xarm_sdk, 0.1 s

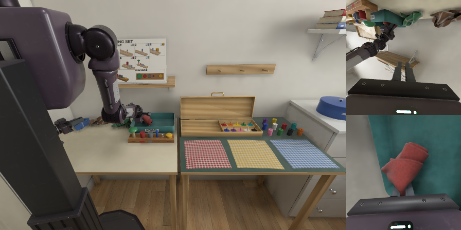R 588 -297 846, 65 -14 -74, -73 15 -67, 8. L 383 55 1005, 68 -73 0, 73 68 0, 9. Base. Camera -543 -361 1482, 87 -15 -48, -18 -98 -2
right.set_servo_cartesian([588.2, -296.8, 846.3, -138.1, -0.2, -101.7])
right.set_gripper_position(62)
left.set_servo_cartesian([382.9, 54.9, 1005.5, -90.2, 89.7, -137.4])
left.set_gripper_position(72)
base.move(0.0, 0.0, 0.0)

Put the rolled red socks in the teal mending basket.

right.set_servo_cartesian([587.9, -297.1, 846.9, -138.1, -0.2, -101.8])
right.set_gripper_position(37)
left.set_servo_cartesian([382.5, 55.1, 1005.6, -79.4, 89.8, -126.7])
left.set_gripper_position(74)
base.move(-0.1, 0.1, 0.0)
